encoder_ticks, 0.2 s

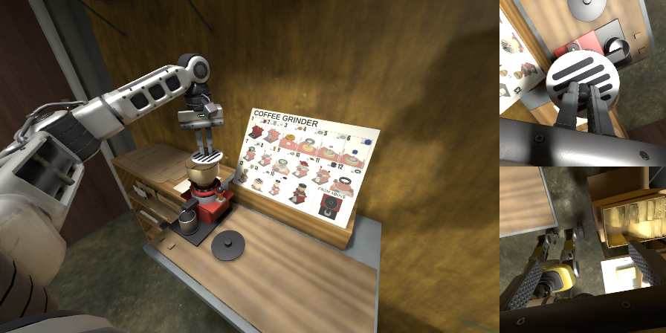R joints 169 48 -126 95 -40 115 -139, 301 -278 541, 0 0 -100, 0 -100 0, 110. L joints 89 62 -69 82 87 -109 -112, 469 401 299, 0 -1 -100, -75 67 0, 12. Torso joints 476. Base. Camera 117 45 550, 73 43 -54, 51 -86 0
3973,2599,609,3125,1587,3358,465,110,3058,2752,1259,2985,3039,805,775,12,476,0,0,2048

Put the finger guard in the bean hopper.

3974,2598,609,3122,1588,3360,464,110,3052,2763,1244,2939,3020,828,715,0,475,0,0,2048
